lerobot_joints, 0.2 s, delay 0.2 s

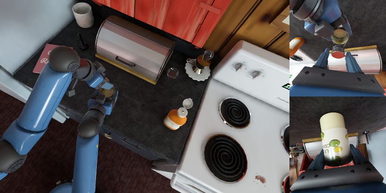R joints -26 34 70 -14 -41 15, 770 82 97, 87 25 -42, -27 96 0, 73. L joints -9 57 66 7 -99 -14, 769 79 203, 39 -18 -90, 43 90 0, 52. Torso joints 670. Camera 531 -156 756, 41 10 -90, 44 -89 10
{"right_j1.pos": -26.1, "right_j2.pos": 34.4, "right_j3.pos": 70.5, "right_j4.pos": -14.4, "right_j5.pos": -40.9, "right_j6.pos": 15.5, "right_grip.pos": 78, "left_j1.pos": -9.1, "left_j2.pos": 57.4, "left_j3.pos": 66.2, "left_j4.pos": 6.9, "left_j5.pos": -99.2, "left_j6.pos": -13.6, "left_grip.pos": 56, "t1.pos": 669.9}

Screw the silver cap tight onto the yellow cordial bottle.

{"right_j1.pos": -26.1, "right_j2.pos": 34.4, "right_j3.pos": 70.5, "right_j4.pos": -14.3, "right_j5.pos": -40.9, "right_j6.pos": 15.6, "right_grip.pos": 68, "left_j1.pos": -15.3, "left_j2.pos": 59.5, "left_j3.pos": 62.0, "left_j4.pos": -13.8, "left_j5.pos": -99.8, "left_j6.pos": 28.8, "left_grip.pos": 56, "t1.pos": 669.9}
